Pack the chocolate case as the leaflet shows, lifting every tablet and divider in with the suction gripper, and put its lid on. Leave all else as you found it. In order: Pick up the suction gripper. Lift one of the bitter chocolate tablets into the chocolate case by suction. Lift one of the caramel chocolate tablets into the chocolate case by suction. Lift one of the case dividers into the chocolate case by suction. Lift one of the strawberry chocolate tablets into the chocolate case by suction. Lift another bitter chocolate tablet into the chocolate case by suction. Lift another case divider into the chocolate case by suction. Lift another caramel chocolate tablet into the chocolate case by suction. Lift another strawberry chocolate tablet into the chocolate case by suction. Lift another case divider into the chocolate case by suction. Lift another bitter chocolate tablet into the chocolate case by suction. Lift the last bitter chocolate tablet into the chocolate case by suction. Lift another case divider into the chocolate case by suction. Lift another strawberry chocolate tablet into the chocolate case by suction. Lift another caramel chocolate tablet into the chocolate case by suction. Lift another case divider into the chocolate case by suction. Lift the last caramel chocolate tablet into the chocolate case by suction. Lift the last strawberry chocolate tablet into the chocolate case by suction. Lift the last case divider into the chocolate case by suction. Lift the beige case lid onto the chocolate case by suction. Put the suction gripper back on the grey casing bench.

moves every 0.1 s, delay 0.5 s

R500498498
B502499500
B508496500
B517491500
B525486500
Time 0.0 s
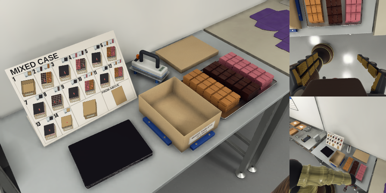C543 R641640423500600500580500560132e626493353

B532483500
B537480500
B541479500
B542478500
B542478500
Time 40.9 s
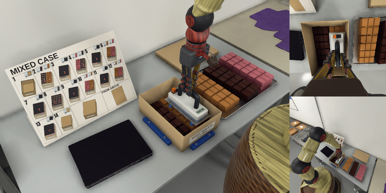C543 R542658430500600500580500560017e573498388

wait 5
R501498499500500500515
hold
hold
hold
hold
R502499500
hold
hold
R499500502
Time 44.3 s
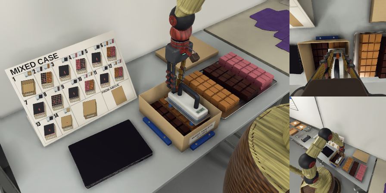C543 R532665443500600500580500560032e567506396

hold
hold
R501498500500500500477
hold
hold
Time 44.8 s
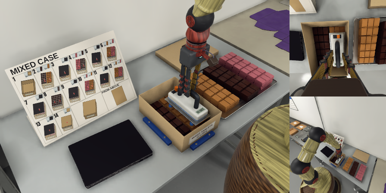C543 R542658429499600501580500560032e573498387

hold
hold
hold
hold
hold
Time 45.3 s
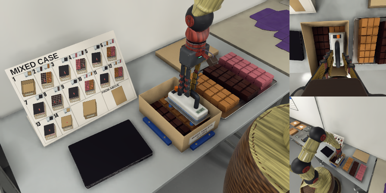C543 R542658430500600500580500560032e573498387

hold
R502492499
R502482499
R500466500
R497450498
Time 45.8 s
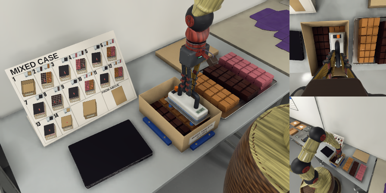C543 R542658430500600500580500560017e573498387

R486447493500498500500
R471455486500495500500
R457472481500487500500
R449484479500479500500
R447493477500472501500
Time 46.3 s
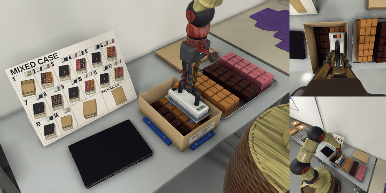C543 R542653430500600500580500560017e575495384

R449496476500468501500
R450497476499466501500
R451497476499466501500
R451499475499466501500
R451500475500466501500
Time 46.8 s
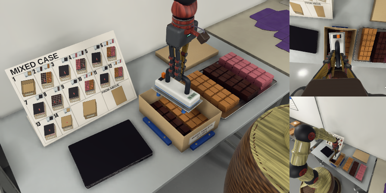C543 R527635423501600500569499573017e575488372

R451501474500467501500
R451502473500467502500
R454506469499467501500
R457511466499468501500
R466519464500475501500
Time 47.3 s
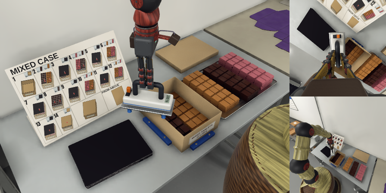C543 R501635410501600500519500598017e563491370

R477526464500484502500
R488527470500492501500
R495521481
R498512491
hold
